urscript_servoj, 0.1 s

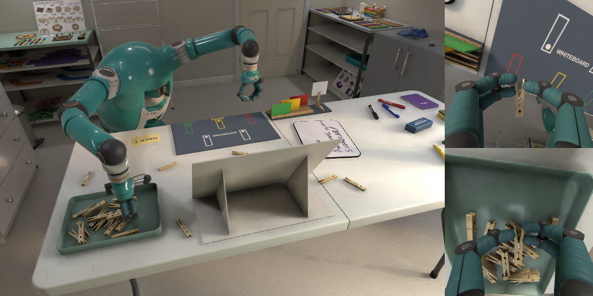R joints 104 82 -69 51 -84 90 -155, 600 -548 770, 0 0 -100, 86 -51 0, 9, tips 0 -14 129, 12 13 130, -12 12 130. L joints 132 66 -84 90 -75 92 -57, 574 179 858, 1 0 -100, -34 -94 -1, 9, tips 0 15 130, 12 -11 130, -12 -11 130. Torso joints 282. Base. Camera 1231 -879 1451, -51 65 -57, 80 60 -3
servoj([1.8225, 1.4334, -1.2061, 0.8917, -1.4702, 1.5677, -2.7107]) # right
rq_move(236) # right
set_thumb([0.000, -0.014, 0.129]) # right
set_index([0.012, 0.013, 0.130]) # right
set_middle([-0.012, 0.012, 0.130]) # right
servoj([2.3087, 1.1535, -1.4607, 1.5765, -1.3155, 1.6013, -0.9915]) # left
rq_move(237) # left
set_thumb([0.000, 0.015, 0.130]) # left
set_index([0.012, -0.011, 0.130]) # left
set_middle([-0.012, -0.011, 0.130]) # left
set_torso([0.282])
set_base([0.000, 0.000, 0.0000])

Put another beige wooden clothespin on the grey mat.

servoj([1.8632, 1.4877, -1.1886, 1.0745, -1.4683, 1.6201, -2.4253]) # right
rq_move(255) # right
set_thumb([0.000, -0.009, 0.127]) # right
set_index([0.012, 0.008, 0.128]) # right
set_middle([-0.012, 0.009, 0.129]) # right
rq_move(255) # left
set_thumb([0.000, 0.011, 0.128]) # left
set_index([0.012, -0.005, 0.126]) # left
set_middle([-0.012, -0.007, 0.128]) # left
